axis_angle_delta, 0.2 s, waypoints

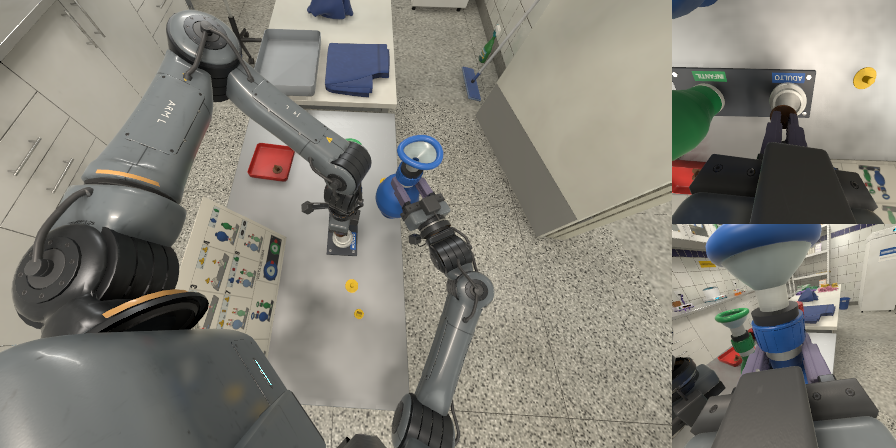R 548 182 994, 33 94 0, 94 -33 0, 47. L 382 233 840, 0 0 -100, -80 -60 0, 11. Base. Head 49 67. Camera 198 43 1508, 25 29 -92, 76 -65 0

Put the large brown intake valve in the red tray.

right position: 0.0 0.1 0.1; rotation: 1.00 -0.06 0.01 0.2; gripper: 3.7
left position: -0.3 4.2 1.7; rotation: 0.00 0.00 1.00 1.0; gripper: 0.0
head: -0.1 0.0
